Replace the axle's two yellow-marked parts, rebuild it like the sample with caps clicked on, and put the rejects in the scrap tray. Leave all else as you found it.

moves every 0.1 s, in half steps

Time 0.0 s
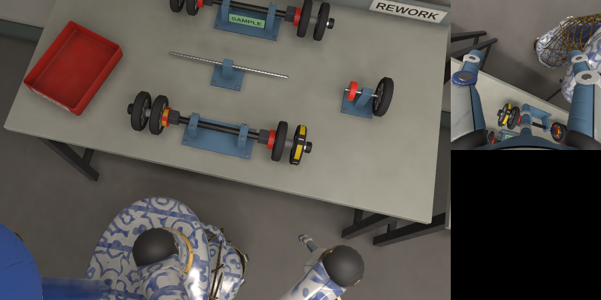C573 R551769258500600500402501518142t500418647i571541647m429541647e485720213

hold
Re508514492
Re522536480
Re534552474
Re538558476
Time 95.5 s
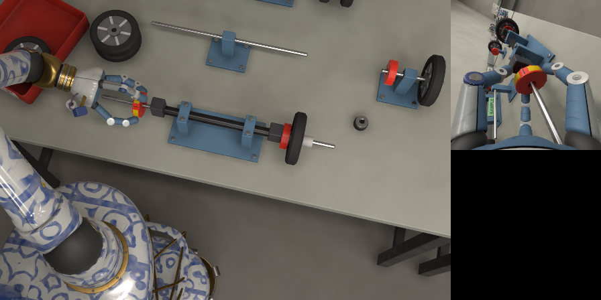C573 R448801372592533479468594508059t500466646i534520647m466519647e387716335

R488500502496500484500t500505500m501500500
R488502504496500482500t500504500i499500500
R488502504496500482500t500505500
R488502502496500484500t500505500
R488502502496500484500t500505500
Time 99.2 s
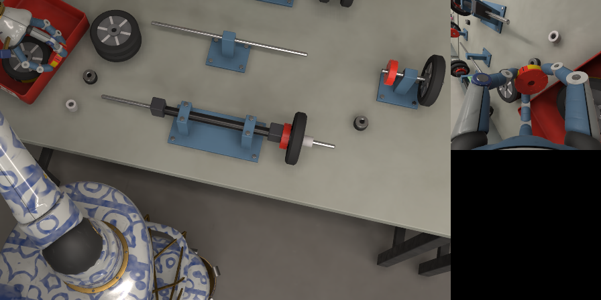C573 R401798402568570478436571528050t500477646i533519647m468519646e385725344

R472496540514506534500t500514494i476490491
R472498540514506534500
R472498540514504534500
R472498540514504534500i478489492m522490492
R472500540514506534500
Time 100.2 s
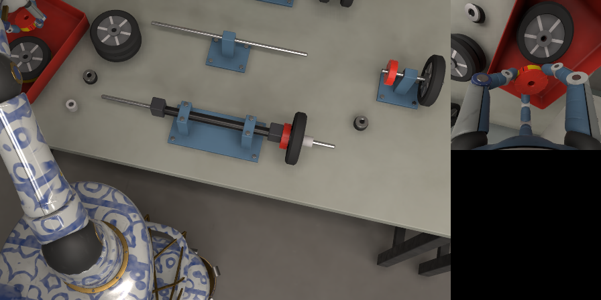C573 R382799425508600497412508548050t500477646i533519646m467518646e400722349

R474516536510504524500
R480524526506502516500
R488526516504500508500m523491492
R494516506
hold
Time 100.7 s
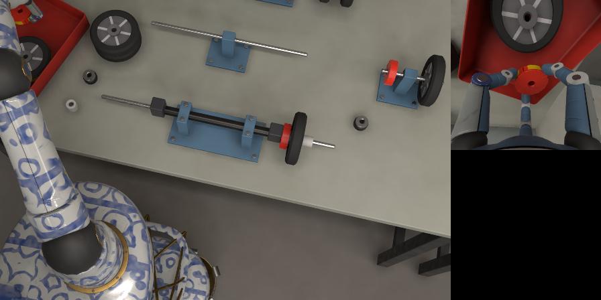C573 R377804431495600502413495549050t500477646i533519646m467519646e402725353

R500500500
hold
R498502500
R496512500e490506500
R492526502500502500500
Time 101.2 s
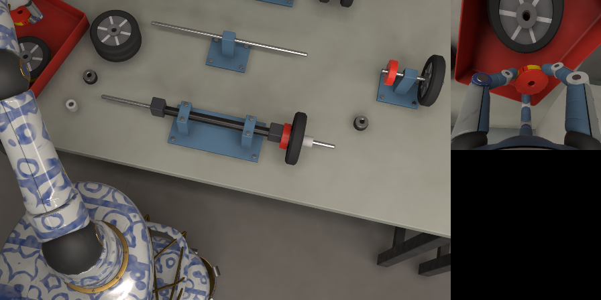C573 R376805431495600503413494549050t500477646i533519646m468519646e401726353

R490540502
R492548502
R496546502
R498538502
R500530500
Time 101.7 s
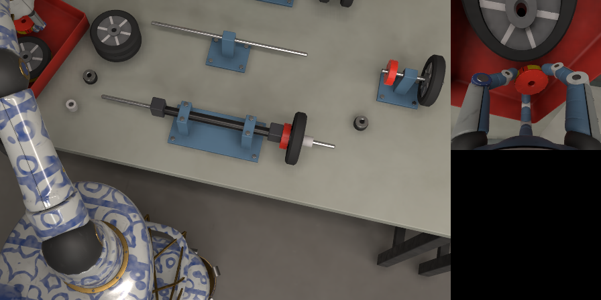C573 R374818432495600502413494550050t500477646i533519646m468519646e399730355

R500522500t500510496i482492495m517492495
R502512500500502500500t500503499i494497499m506497499
Rt500499500i501500500m499500500
Rt500499500i501500500m499501500
Rt500498500i501501500m499501500
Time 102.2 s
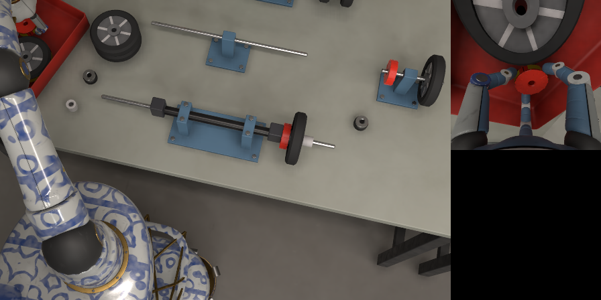C573 R374820432495600502414494551054t500475646i535520647m465520647e399731356

Rt500498500i501501500m499501500
Rt500492500i504503500m496503500
Rt500484500i508505500m492505500
Ri506504500m494503500
Rt500490500i502501500m497501500
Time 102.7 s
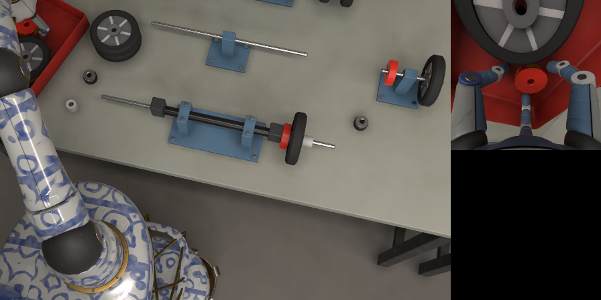C573 R374820432495600502414494551073t500461646i541523647m460524647e399731356

Ri498499500m501499500
Ri497498500m503498500
Ri496498500m504498500
hold
hold
hold
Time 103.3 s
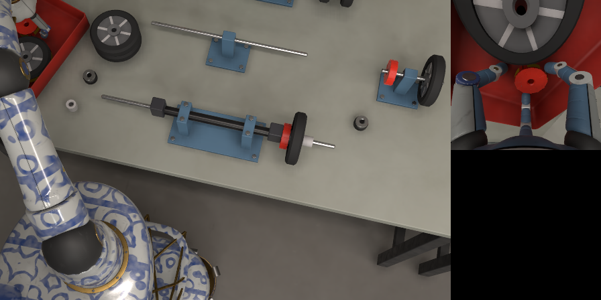C573 R374820432495600502414494551070t500457646i537522647m463522647e399731356

R500480500
R500456500
R500438498
R504428498t500497500i502501500m497501500
R520434496t500495500i504502500m496502500
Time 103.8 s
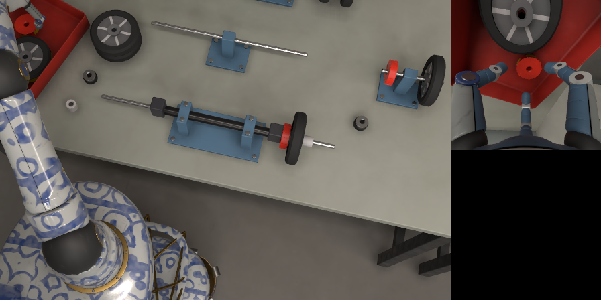C573 R375806432495600503414494550072t500456646i538522647m462522647e400727353

R542444492498498498500
R568452488496498494500
R588458484496498490500
R600466482494498486500
R604472480492496482500
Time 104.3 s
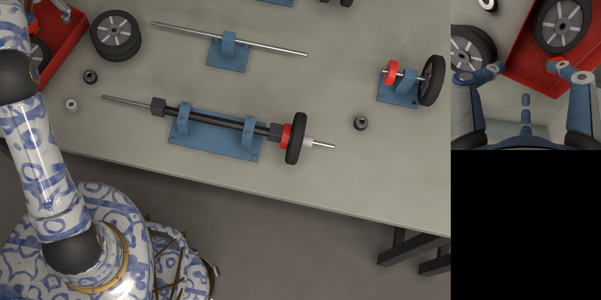C573 R397794428503600499413503549079t500453646i541523647m459523647e407719349

R602478480492496480500
R604480480490496478500
R604482480490496476500e508494496
R606486482490496476500
R604488480490496476500
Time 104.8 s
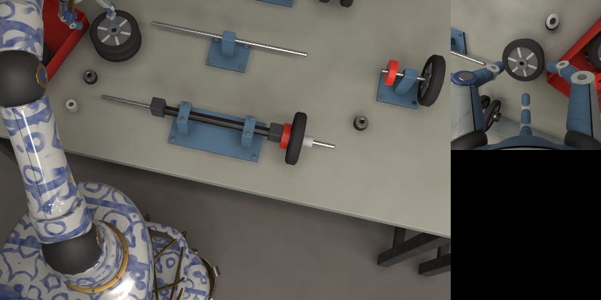C573 R426789423523597492414524544079t500453646i541523647m459523647e412716347

R606490480492496476500
R604490480492496476500
R606490482490496476500
R606492482490496476500
R604494482490496476500
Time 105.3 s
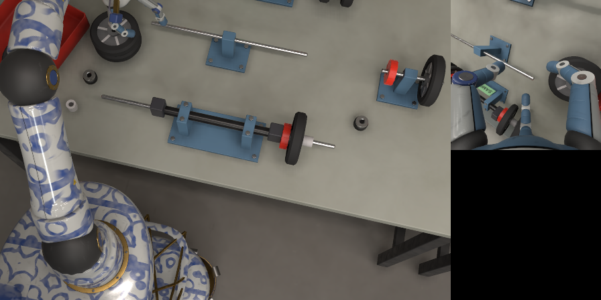C573 R455787418543589485419545538079t500453646i541523647m459523647e417715347

R606494480492494476500
R608494480492494476500
R606494480492496478500
R604496480490496478500
R606498480490496476500e510512512
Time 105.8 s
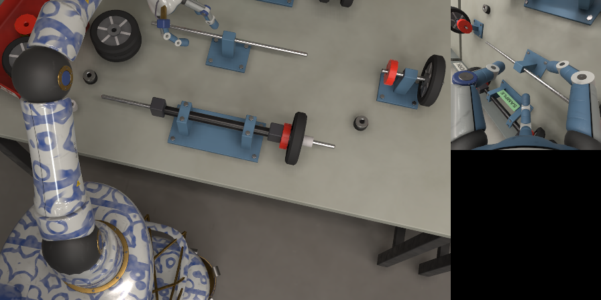C573 R482785413559578481428562531079t500453646i541523647m459523647e422716349

R606498482492496476500e510514514
R606498482492494476500e514516514
R608500480492494476500
R606502480492496476500
R606502480492496476500
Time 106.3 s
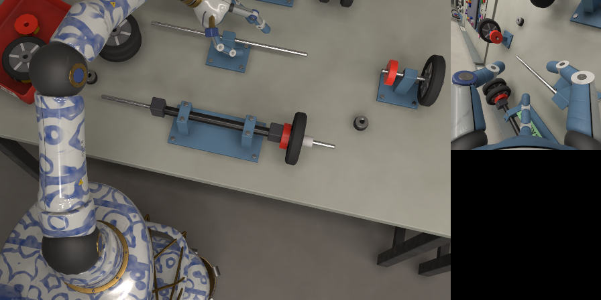C573 R512785407575562478442578522079t500453646i541523647m459523647e427721353

R606504482492494476500
R606506480492494476500
R606506480492494476500
R608508482492494476500
R606510482492494478500
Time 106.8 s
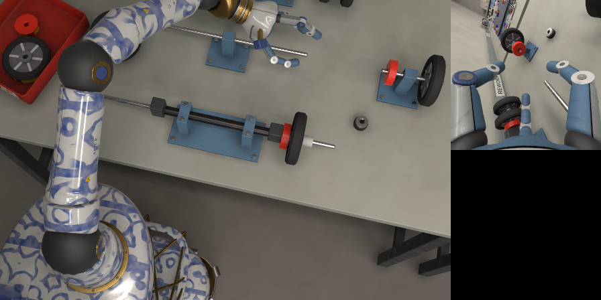C573 R541785402587543477459590513079t500453646i541523647m459523647e436730359

R608514482492494478500
R608518480494496480500
R606522482494496482500
R600530482496496486500
R590538484498496490500
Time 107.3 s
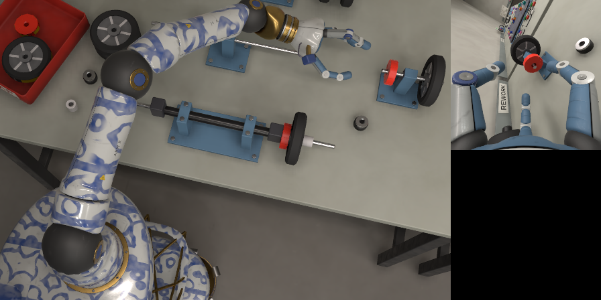C573 R572791397594526477475597506079t500453646i541523647m459523647e451746363

R566538488
R540534494
R516520498
R506508500
R500500502
hold
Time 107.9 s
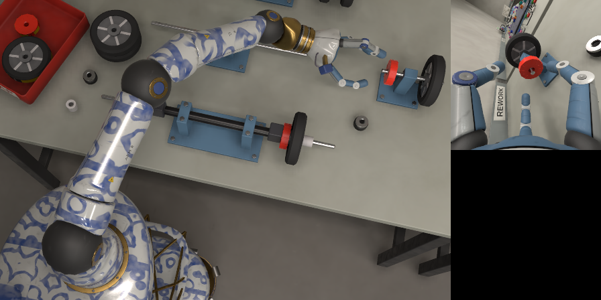C573 R580797395594525478476597506079t500453646i541523647m459523647e460755362

hold
hold
hold
R500498502
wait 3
R502514498
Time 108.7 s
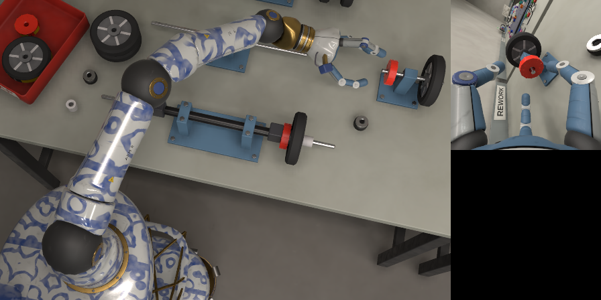C573 R580797396594525478476597506079t500453646i541523647m459523647e460755362

R506528498
R520524496
R532512492
R538504490500500498500
R542502488
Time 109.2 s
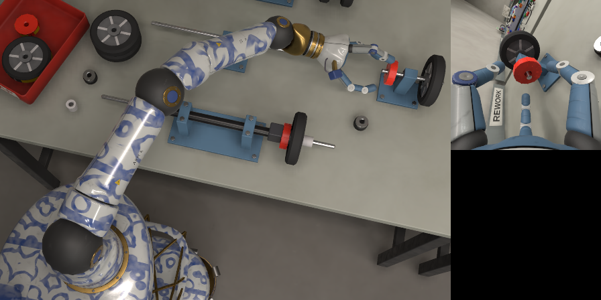C573 R586802394594524478476597506079t500453646i541523647m459523647e466761361

R538500490
R530500492
R518498496
hold
hold
Rt500503500i497499500m502499500
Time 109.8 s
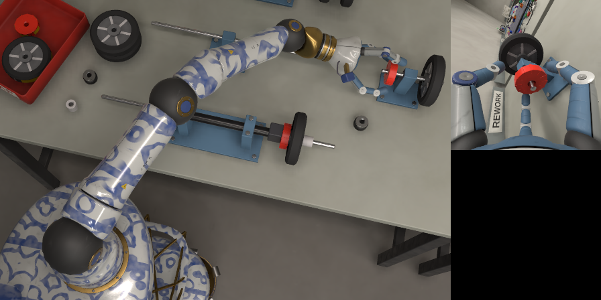C573 R593802393595524478477597506079t500453646i541523647m459523647e472765357

Rt500505500i496498500m504498500
Ri496498500
Rt500505500i496497500m504498500
Rt500504500i496497500m504497500
Rt500504500i496497500m504497500
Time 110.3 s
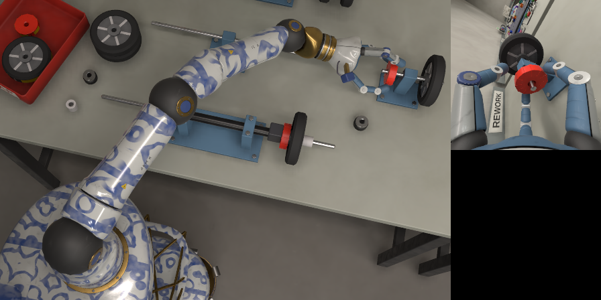C573 R593802393595524478477597506066t500460646i536520647m464520647e472765357

Rt500504500i495497500m504497500
Rt500504500i495498500m505498500
Rt500504501i499500500m500501500
Rt500504501m500501500
Rt500505500i500501499
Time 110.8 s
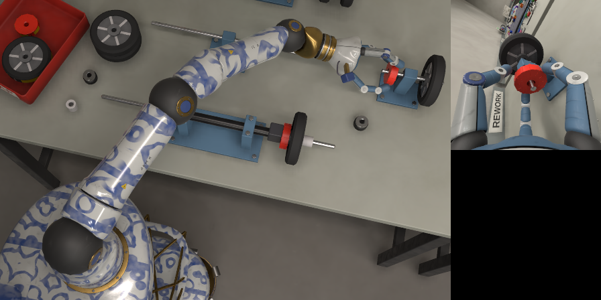C573 R593802393595524478477597506060t500465647i534519647m465520647e472765357

Rt500506500
Rt500506500
Rt500505500
Rt500506500
Rt500506500
